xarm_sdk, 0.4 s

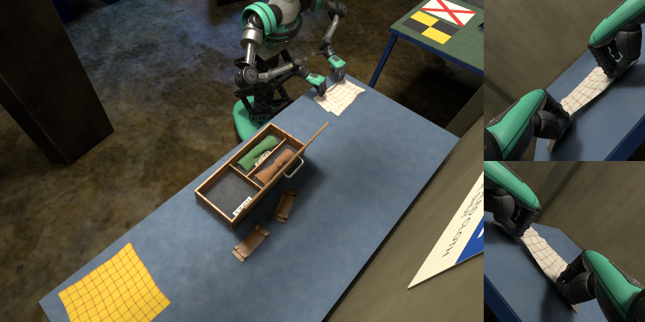R 432 -48 850, 44 12 -89, 83 31 46, 0, tips 15 39 123, 21 48 125, 4 45 125, -12 47 122, -27 49 109. L 426 104 848, 45 -8 -89, -86 24 -45, 0, tips 12 -49 120, 21 -44 123, 2 -50 126, -13 -47 122, -28 -49 109. Base. Camera 1052 -1309 2069, -40 41 -82, 69 72 2
right.set_servo_cartesian([431.6, -47.7, 849.7, 152.9, 2.4, 109.2])
right.set_gripper_position(0)
right.move_thumb(15.4, 38.7, 122.9)
right.move_index(21.0, 48.4, 125.0)
right.move_middle(4.2, 45.2, 124.6)
right.move_ring(-12.4, 46.9, 122.0)
right.move_little(-27.3, 49.0, 109.1)
left.set_servo_cartesian([426.2, 104.0, 847.8, -153.1, 2.2, -104.2])
left.set_gripper_position(0)
left.move_thumb(12.1, -49.0, 120.3)
left.move_index(21.2, -44.0, 123.4)
left.move_middle(1.6, -49.7, 125.6)
left.move_ring(-12.8, -47.3, 122.0)
left.move_little(-27.7, -49.4, 109.4)
base.move(0.0, 0.0, 0.0)

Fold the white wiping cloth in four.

right.set_servo_cartesian([430.9, -47.4, 849.1, 152.9, 2.3, 109.3])
right.move_thumb(19.4, 69.7, 106.8)
right.move_index(19.0, 29.4, 115.0)
right.move_middle(5.2, 39.2, 119.6)
right.move_ring(-12.4, 49.9, 122.0)
right.move_little(-28.3, 51.0, 110.1)
left.set_servo_cartesian([424.6, 104.5, 847.2, -153.5, 2.0, -104.2])
left.move_thumb(19.1, -71.0, 107.3)
left.move_index(18.2, -30.0, 116.4)
left.move_middle(4.6, -40.7, 120.6)
left.move_ring(-12.8, -49.2, 122.0)
left.move_little(-28.7, -51.4, 109.4)
base.move(-0.1, 0.0, 0.0)
